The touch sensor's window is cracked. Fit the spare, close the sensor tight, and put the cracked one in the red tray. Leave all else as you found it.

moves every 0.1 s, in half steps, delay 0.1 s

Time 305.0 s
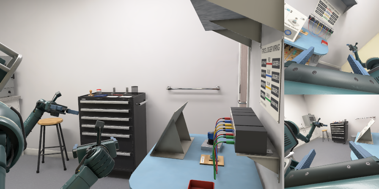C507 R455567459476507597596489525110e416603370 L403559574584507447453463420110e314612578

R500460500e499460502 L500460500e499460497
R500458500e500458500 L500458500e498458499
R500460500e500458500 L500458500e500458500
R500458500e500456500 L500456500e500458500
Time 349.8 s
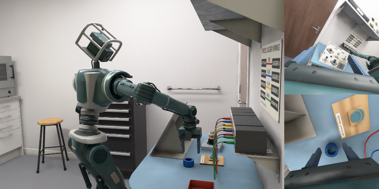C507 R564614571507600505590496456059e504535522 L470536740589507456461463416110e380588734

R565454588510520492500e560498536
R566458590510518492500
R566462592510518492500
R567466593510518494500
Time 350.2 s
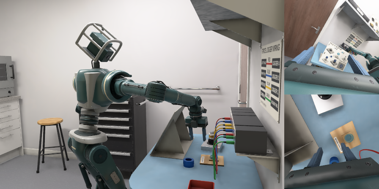C507 R576607587513599510584495446060e517534531 L470536740589507456461463416110e380588734

R569468593512518493500
R568474591512520493500
R569478593512520493500e558486571
R567488589510518494500e555486575
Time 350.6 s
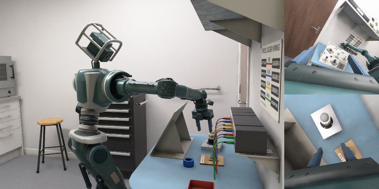C507 R593600609520597517574497433060e530532544 L470536740589507456461463416110e380588734

R562496582512518493500e546492570
R549508560512518493500
R533516538512516493500
R516512517507510495500
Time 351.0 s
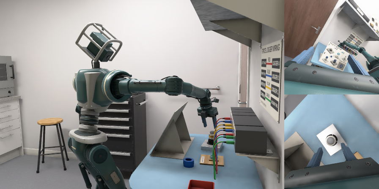C507 R601602620525594521566499425060e538531556 L470536740589507456461463416110e380588734

R504504505504504498500
hold
hold
hold
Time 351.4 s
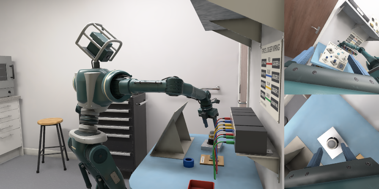C507 R602603621526594522564500424060e538531556 L470536740589507456461463416110e380588734

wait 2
R503512503
R508526508
R508534510
R510532509
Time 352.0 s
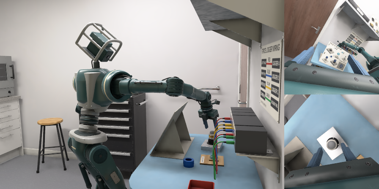C507 R603607622526594522564500424060e539533558 L470536740589507456461463416110e380588734

R509530507
R507526506
R503516503
hold
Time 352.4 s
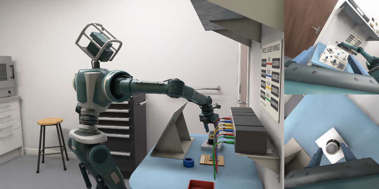C507 R605612624526594522564500424060e540535561 L470536740589507456461463416110e380588734

R500500500
R500500500500500500495
hold
hold
